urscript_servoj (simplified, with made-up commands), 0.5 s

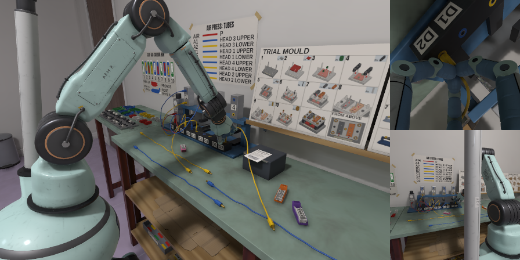R joints 8 25 111 100 24 -123, 579 15 78, 61 31 -73, 68 27 68, 1, tips 0 -6 131, 8 4 134, -9 4 133. Torso joints 202. Base. Camera -111 -610 438, 60 73 -34, 77 -64 -2
servoj([0.1363, 0.4371, 1.9451, 1.7482, 0.4229, -2.1469])
rq_move(254)
set_thumb([0.000, -0.006, 0.131])
set_index([0.008, 0.004, 0.134])
set_middle([-0.009, 0.004, 0.133])
set_torso([0.202])
set_base([0.000, 0.000, 0.0000])

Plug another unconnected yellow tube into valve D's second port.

servoj([0.1347, 0.4658, 1.9407, 1.7862, 0.4236, -2.1883])
rq_move(255)
set_thumb([0.000, -0.001, 0.127])
set_index([-0.007, -0.004, 0.122])
set_middle([0.004, -0.003, 0.123])
